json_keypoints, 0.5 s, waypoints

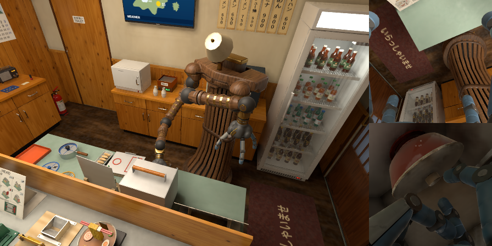R 810 178 131, 56 60 -57, 39 42 82, 0, tips 0 34 122, 42 0 179, 0 33 179, -42 0 179. L 485 521 542, -1 0 -100, 77 -64 0, 195, tips 0 110 179, 110 0 179, 0 -110 179, -110 0 179. Base. Camera 1279 912 1319, -56 -58 -60, -74 68 3
{"right": {"points": [742.2, 106.0, 199.5, 805.8, 173.4, 122.6, 813.5, 181.8, 139.0], "thumb": [0.0, 34.5, 122.1], "index": [42.0, 0.1, 178.6], "middle": [-0.4, 32.6, 178.6], "ring": [-42.5, 0.0, 178.8]}, "left": {"points": [485.9, 521.6, 662.2, 567.8, 452.0, 542.0, 402.3, 589.9, 542.5], "thumb": [0.0, 109.7, 178.9], "index": [109.7, 0.0, 178.8], "middle": [0.0, -109.8, 178.8], "ring": [-109.8, 0.0, 178.8]}, "base": [0.0, 0.0, 0.000]}

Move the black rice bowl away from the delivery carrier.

{"right": {"points": [626.3, 16.1, 225.7, 696.5, 76.5, 148.6, 705.2, 84.0, 165.0], "thumb": [0.0, 34.2, 121.8], "index": [42.9, 0.1, 179.2], "middle": [-0.4, 32.3, 178.5], "ring": [-42.9, 0.0, 178.9]}, "left": {"points": [485.7, 521.0, 662.5, 567.7, 451.6, 542.2, 402.2, 589.5, 542.8]}, "base": [0.1, 0.0, 0.000]}
